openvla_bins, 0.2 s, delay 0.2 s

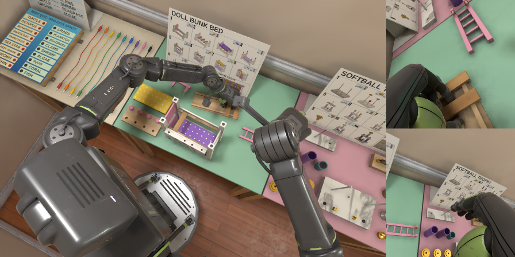R 216 8 651, 1 31 95, 75 -63 20, 96, tips 15 -12 123, 21 106 124, 4 106 125, -13 107 122, -28 104 102. L 159 -98 1132, 0 31 95, -96 -27 9, 15, tips 15 -26 124, 15 -68 125, 7 -43 74, -10 -40 66, -22 -40 59. Base. Camera 1829, -1 -31 -95

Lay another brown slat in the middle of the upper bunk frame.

128 128 128 128 128 128 255 128 128 128 128 128 128 128 128 128 128 128 128 128 128 128 128 128 128 128 128 128 20 128 127 128 128 128 128 128 128 128 128 128 128 128 128 128 128 128 128
